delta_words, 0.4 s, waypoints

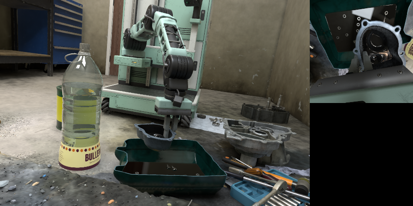R 77 254 690, 0 100 1, -97 0 -25, 12. Camera 390, 2 22 98, 99 -11 0

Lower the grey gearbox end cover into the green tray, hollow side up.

R right 5 down 73 near 21 ccw 3 close 12
